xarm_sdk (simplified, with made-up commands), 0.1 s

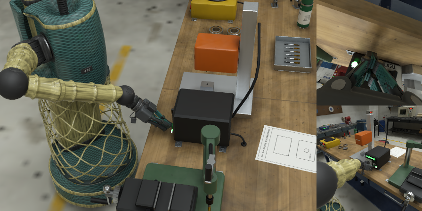R 681 134 38, 53 52 -67, -71 71 -1, 0. Camera 1895 -611 1476, -63 37 -68, 55 84 -5
arm.set_servo_cartesian([680.9, 134.0, 38.4, -179.5, 48.0, -134.8])
arm.set_gripper_position(0)

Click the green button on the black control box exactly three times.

arm.set_servo_cartesian([678.0, 131.3, 38.2, -179.5, 47.9, -134.8])
arm.set_gripper_position(3)
